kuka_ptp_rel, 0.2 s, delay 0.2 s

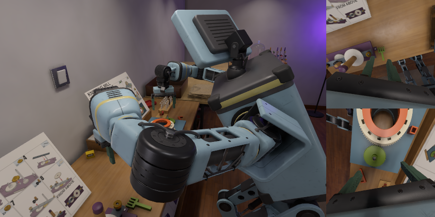R joints 119 48 -79 109 -88 99 -58, 493 -225 161, 1 2 -100, 88 48 2, 110. L joints 150 57 -110 107 -73 91 17, 484 310 211, -1 -1 -100, -49 -87 1, 34. Torso joints 362. Base. Camera 168 761 620, 29 -86 -41, -95 -30 -4

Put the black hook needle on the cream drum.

R: PTP_REL {A1 -1.26, A2 4.42, A3 0.48, A4 -3.07, A5 -1.10, A6 -0.74, A7 8.72}
L: PTP_REL {A1 0.02, A2 -0.05, A3 0.01, A4 0.03, A5 0.01, A6 0.01, A7 0.07}
